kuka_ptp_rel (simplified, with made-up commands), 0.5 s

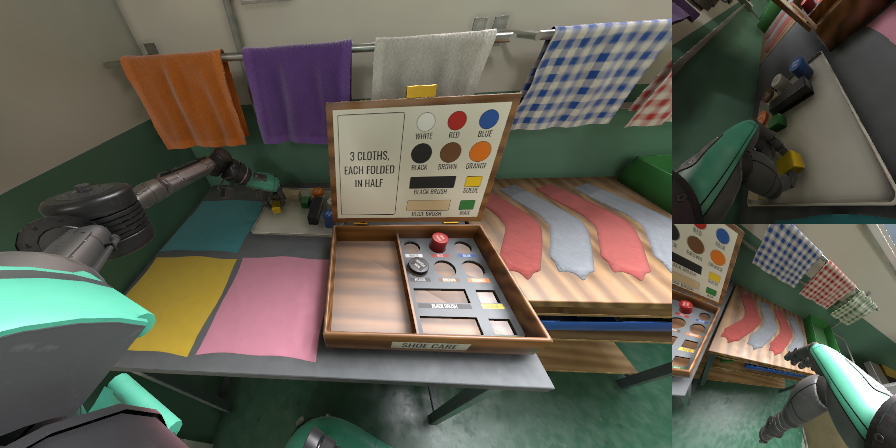R joints 50 113 -18 122 105 -69 24, 404 -377 339, 0 0 -100, 100 0 0, 96, tips 15 -12 123, 21 106 124, 4 106 125, -13 107 122, -28 104 102. L joints 75 61 -77 43 128 -60 -90, 589 514 31, 18 7 -98, -61 79 -5, 12, tips 15 -27 124, 16 -65 125, 7 -44 65, -10 -41 57, -21 -41 52. Torso joints 233. Base. Head 26 35. Camera 139 38 490, 65 36 -68, 43 -90 -6

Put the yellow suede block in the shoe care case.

L: PTP_REL {A1 2.03, A2 8.67, A3 0.05, A4 14.97, A5 -3.97, A6 2.11, A7 9.74}
L: GRIP(0.0)
L: SET_middle({middle_x 0.0, middle_y -0.5, middle_z -1.2})
L: SET_ring({ring_x 0.0, ring_y -2.8, ring_z -1.7})
L: SET_little({little_x -0.4, little_y -1.0, little_z -0.9})
